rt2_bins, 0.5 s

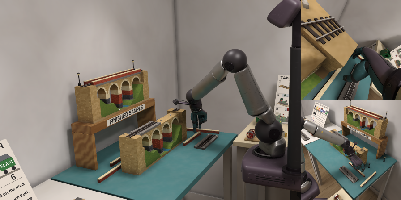R 462 -180 58, 0 0 -100, 14 -99 0, 69, tips 15 5 125, 23 89 126, 6 89 125, -10 40 66, -22 39 59. Camera -161 1477 643, 46 -86 -23, -88 -46 -6

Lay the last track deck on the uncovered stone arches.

0 107 109 129 128 127 202 67 128 128 128 128 128 128 128 128 128 128 128 128 128 128 128
